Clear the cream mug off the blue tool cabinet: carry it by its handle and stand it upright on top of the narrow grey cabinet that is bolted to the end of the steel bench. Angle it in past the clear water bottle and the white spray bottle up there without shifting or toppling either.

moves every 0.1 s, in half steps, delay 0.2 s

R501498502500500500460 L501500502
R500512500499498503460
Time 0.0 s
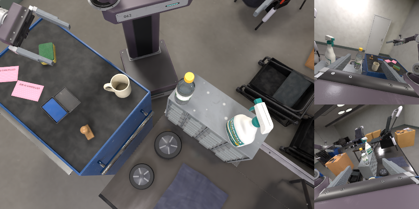C573 R430645342591528470466513407110e414609404 L567642380430520431429499571110e562601449

R502532499498494508460
R501556494500488514484
R500572493501486519500 L500498500
R500586490499484523500
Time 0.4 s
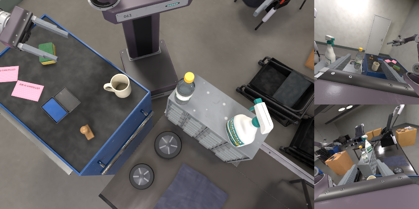C573 R431651342591533474469511405056e413611402 L567642380430521431429499571110e562601449

R500594490497482524500
R500598493499482523500
R500598493497482521500
R500598493497480521500
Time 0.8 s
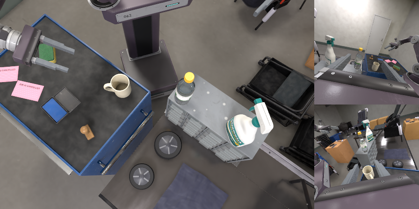C573 R431671340587547485481506402056e411617394 L567642380430521431429499571110e562601449

R500598493497480521500
R501596494496482519500
R504596495496480519500
R509590499496480519500
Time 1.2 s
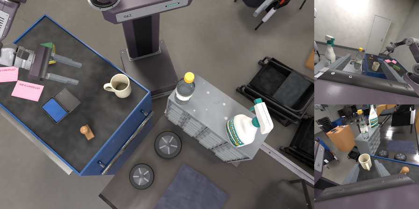C573 R431693338581558497495502400056e410626386 L567642380431521431429499571110e562601449

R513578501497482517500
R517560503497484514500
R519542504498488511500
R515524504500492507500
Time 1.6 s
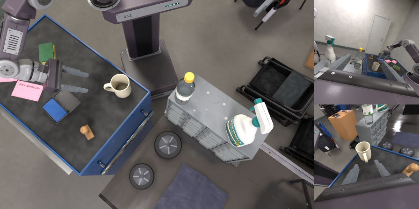C573 R433710337574567507509500400056e412632380 L567642380431521431429499571110e562601449

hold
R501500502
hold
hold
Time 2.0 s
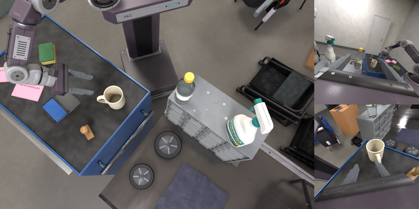C573 R435713338571569509512500401056e414633378 L567642380430521431429499571110e562601449

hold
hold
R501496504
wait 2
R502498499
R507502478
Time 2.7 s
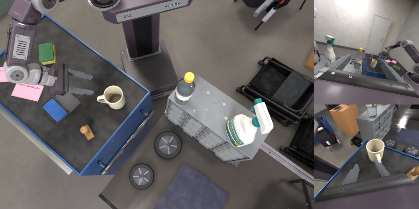C573 R435713338571569509512500401056e414632379 L567642380430521431429499571110e562601449

R514512457498498501500
R526536446
R537556451498498501500
R533558470
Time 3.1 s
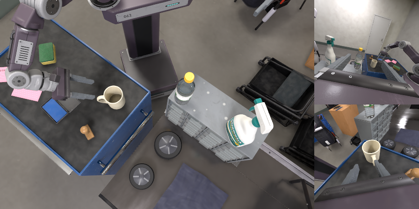C573 R438716330571570510514500401056e415640374 L567642380431521431429499571110e562601449

R525548490
R518534502
R512522504
R505510504
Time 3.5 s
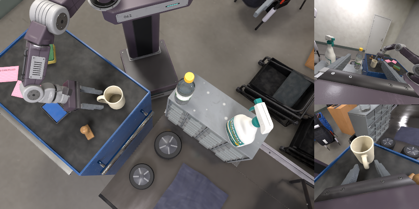C573 R444727326571570510514500401056e418647370 L567642380430521431429499571110e562601449

R501502502
hold
hold
R499498503499500498460
